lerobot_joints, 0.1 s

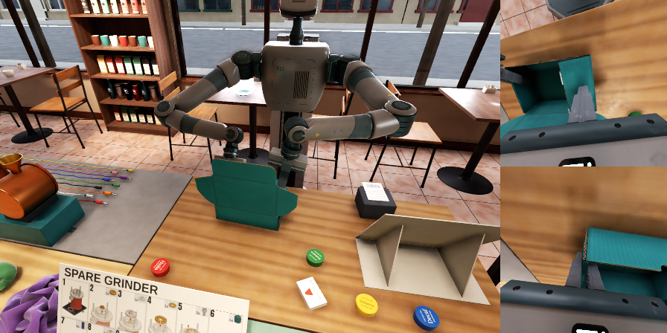R joints 59 48 -88 128 -153 84 -93, 564 -217 37, 55 -3 -84, 7 100 0, 9. L joints 82 22 -90 97 84 -80 72, 597 10 126, 0 -15 -99, 7 99 -15, 0. Torso joints 677. Base. Camera 1375 63 756, -81 -17 -56, -20 98 -1
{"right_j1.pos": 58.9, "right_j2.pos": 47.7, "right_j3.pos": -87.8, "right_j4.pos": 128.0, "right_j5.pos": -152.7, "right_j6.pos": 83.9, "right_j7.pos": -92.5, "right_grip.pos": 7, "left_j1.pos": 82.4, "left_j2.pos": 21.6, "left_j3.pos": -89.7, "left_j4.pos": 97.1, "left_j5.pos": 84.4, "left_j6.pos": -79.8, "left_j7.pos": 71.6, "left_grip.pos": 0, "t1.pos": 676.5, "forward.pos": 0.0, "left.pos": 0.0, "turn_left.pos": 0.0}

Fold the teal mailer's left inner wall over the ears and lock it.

{"right_j1.pos": 58.7, "right_j2.pos": 47.7, "right_j3.pos": -88.0, "right_j4.pos": 127.7, "right_j5.pos": -152.9, "right_j6.pos": 83.5, "right_j7.pos": -92.6, "right_grip.pos": 3, "left_j1.pos": 84.3, "left_j2.pos": 19.1, "left_j3.pos": -94.8, "left_j4.pos": 101.9, "left_j5.pos": 74.6, "left_j6.pos": -83.0, "left_j7.pos": 79.9, "left_grip.pos": 20, "t1.pos": 676.1, "forward.pos": 0.0, "left.pos": 0.0, "turn_left.pos": 0.0}
